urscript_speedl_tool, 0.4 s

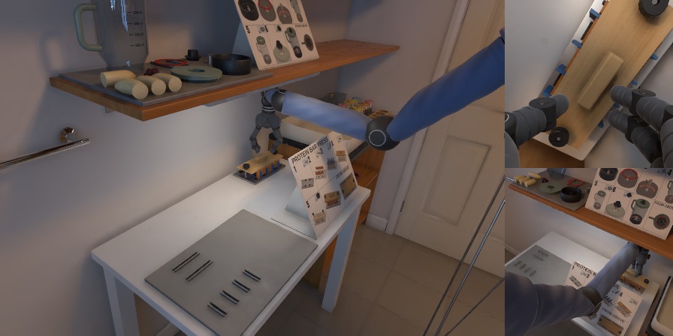R 99 618 1404, 0 100 1, -99 0 15, 44, tips 0 -34 177, 15 33 178, -15 33 178. Base. Camera 732, 3 46 89, 100 -6 0

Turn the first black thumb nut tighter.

speedl(in_tool([0.091, 0.064, 0.000, 0.01, 0.00, -2.07]), a=5)
rq_move(180)
set_thumb([0.000, 0.000, 0.000])
set_index([0.000, 0.000, 0.000])
set_middle([0.000, 0.000, 0.000])
set_base([0.000, 0.000, 0.000])
